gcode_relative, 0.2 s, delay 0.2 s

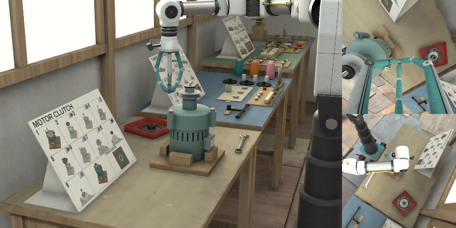R 579 -272 247, -1 0 -100, 33 -94 0, 12, tips 0 -12 199, 11 7 199, -11 7 199. Base. Camera 59 1417 696, 28 -91 -29, -96 -29 1

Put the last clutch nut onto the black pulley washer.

G91 G1 X-7.2 Y5.3 Z11.8 A0.1 B-0.1 C8.2 S0.0
